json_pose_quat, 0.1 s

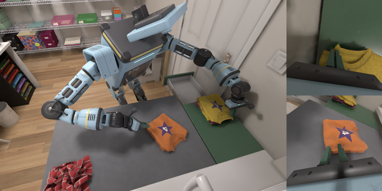R 408 -205 823, 35 72 -60, 90 -7 43, 23. L 735 277 823, 24 0 -97, -50 -86 -12, 3. Base. Camera 719 -510 1553, -51 46 -73, 67 74 0
{"right": {"position": [0.408, -0.205, 0.823], "rotation": [0.122, -0.592, -0.670, -0.431], "gripper": 0.023}, "left": {"position": [0.735, 0.277, 0.823], "rotation": [0.031, -0.957, 0.265, -0.117], "gripper": 0.003}, "base": [0.000, 0.000, 0.000]}

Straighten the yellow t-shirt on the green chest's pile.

{"right": {"position": [0.409, -0.205, 0.823]}, "left": {"position": [0.735, 0.277, 0.831], "rotation": [0.032, -0.957, 0.265, -0.116], "gripper": 0.000}}
